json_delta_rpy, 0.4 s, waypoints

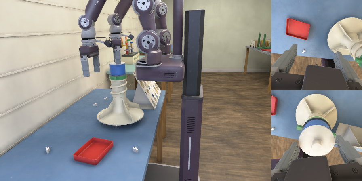R 276 39 372, 0 0 -100, 46 -89 0, 94. L 317 271 356, -1 0 -100, 0 -100 0, 94. Base. Camera -159 1135 548, 28 -92 -29, -96 -28 -4

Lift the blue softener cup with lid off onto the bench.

{"right": {"position": {"x": 0.5, "y": 0.6, "z": -48.8}, "rotation": {"roll": 0.1, "pitch": -0.1, "yaw": 0.0}}, "left": {"position": {"x": -0.1, "y": 0.1, "z": 0.0}}}
